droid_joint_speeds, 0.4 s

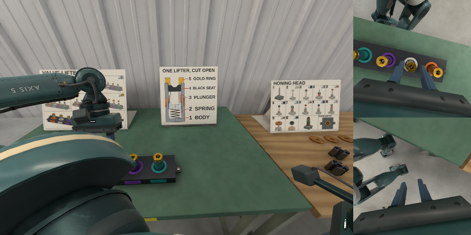R joints 96 37 -82 134 -78 95 17, 289 -100 66, 0 1 -100, 99 -17 0, 30. L joints 67 131 -57 139 -52 100 -122, 126 381 101, -25 -24 -94, -70 71 0, 40. Torso joints 286. Base. Head 42 33. Camera 96 60 384, 62 56 -55, 67 -74 0

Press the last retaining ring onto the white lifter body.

[0.00, 0.00, 0.00, 0.00, 0.00, 0.00, 0.00, 0.73, -0.14, 0.01, 0.58, -0.22, 0.41, 0.32, 0.07, 0.51, -0.001, 0.000, 0.000, 0.000, 0.00, 0.00]
